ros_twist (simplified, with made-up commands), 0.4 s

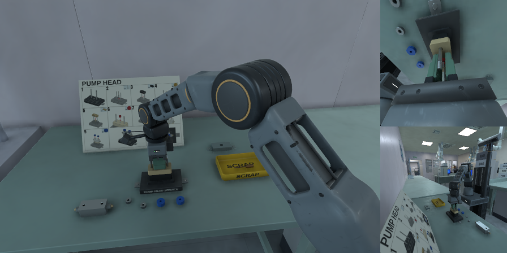R 485 335 86, 1 1 -100, 100 5 1, 11. Base. Camera -86 253 544, 87 -3 -49, -5 -100 -2

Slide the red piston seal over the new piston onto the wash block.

twist: {linear: {x: 0.000, y: 0.000, z: 0.024}, angular: {x: 0.00, y: 0.00, z: 0.00}}
gripper: {position: 0.000}
cmd_vel: {linear: {x: 0.000, y: 0.000}, angular: {z: 0.000}}
